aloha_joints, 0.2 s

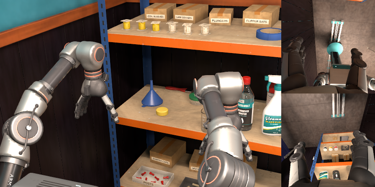R joints 140 11 -130 51 143 -103 -61, 643 -226 175, 0 0 -100, 0 100 0, 126, tips 0 -75 145, 23 74 147, 0 74 147, -23 74 147. L joints 140 11 -147 30 -31 115 -83, 606 232 241, 0 0 -100, 0 -100 0, 126, tips 0 76 145, 23 -74 147, 0 -74 147, -23 -74 147. Torso joints 470. Base. Camera -400 -477 839, 81 43 -39, 45 -89 -5
[2.448, 0.188, -2.560, 0.518, -0.549, 2.011, -1.453, 1.00, 0.000, 0.076, 0.145, 0.023, -0.074, 0.147, 0.000, -0.074, 0.147, -0.023, -0.074, 0.147, 2.437, 0.184, -2.274, 0.895, 2.500, -1.798, -1.065, 1.00, 0.000, -0.075, 0.145, 0.023, 0.074, 0.147, 0.000, 0.074, 0.147, -0.023, 0.074, 0.147, 0.470, 0.000, 0.000, 0.000]

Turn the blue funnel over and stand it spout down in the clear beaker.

[2.470, 0.219, -2.499, 0.603, -0.645, 1.898, -1.388, 0.96, 0.000, 0.068, 0.145, 0.023, -0.066, 0.147, 0.000, -0.066, 0.147, -0.023, -0.066, 0.147, 2.434, 0.188, -2.265, 0.878, 2.517, -1.792, -1.032, 1.00, 0.000, -0.075, 0.145, 0.023, 0.074, 0.147, 0.000, 0.074, 0.147, -0.023, 0.074, 0.147, 0.469, 0.000, 0.000, 0.000]
